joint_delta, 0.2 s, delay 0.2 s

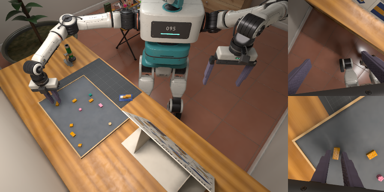R joints 105 74 -118 62 -80 80 -23, 434 -625 837, 0 0 -100, -16 99 0, 27. L joints 135 36 -114 86 -55 98 -135, 462 214 1099, 0 0 -100, 0 -100 0, 128. Torso joints 304. Base. Camera 986 -77 1665, -60 -4 -80, -7 100 0

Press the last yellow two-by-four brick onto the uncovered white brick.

R494499501496504495498500 B500500500
